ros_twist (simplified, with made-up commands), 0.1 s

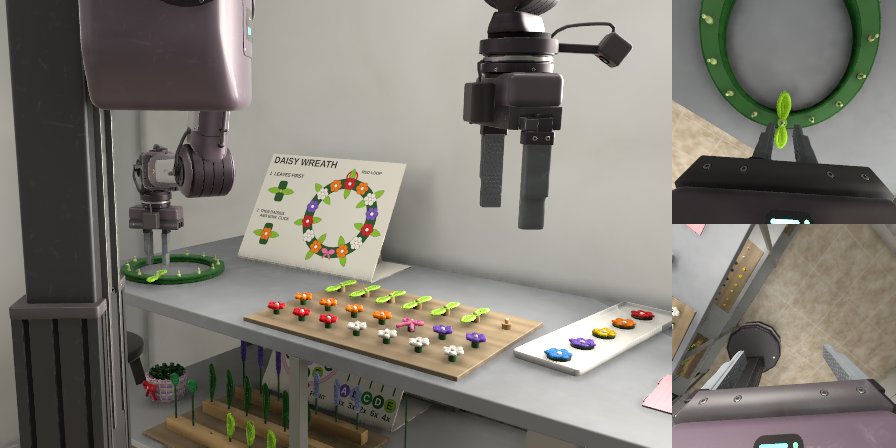R 393 -328 331, 0 0 -100, 0 -100 0, 110. L -101 612 57, 0 0 -100, 98 -18 0, 25. Base. Camera 176 -974 434, 8 98 -18, 100 -8 1

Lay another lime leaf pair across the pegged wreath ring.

right_twist: {linear: {x: 0.000, y: 0.000, z: 0.000}, angular: {x: 0.00, y: 0.00, z: 0.00}}
right_gripper: {position: 0.110}
left_twist: {linear: {x: 0.140, y: -0.020, z: 0.030}, angular: {x: 0.01, y: 0.02, z: -0.11}}
left_gripper: {position: 0.032}
cmd_vel: {linear: {x: 0.000, y: 0.000}, angular: {z: 0.00}}
